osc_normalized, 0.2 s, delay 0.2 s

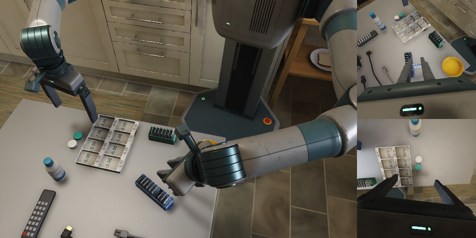R 647 -372 116, 0 0 -100, 0 -100 0, 128. L 706 -26 119, -14 -54 -83, -96 27 -1, 29. Camera 983 144 797, -52 -25 -81, -43 90 -1

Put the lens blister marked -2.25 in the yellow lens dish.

[0.000, 0.000, 0.000, 0.000, 0.000, 0.000, -1.00, -0.184, 0.050, -0.027, 0.207, -0.056, 0.010, 0.62]
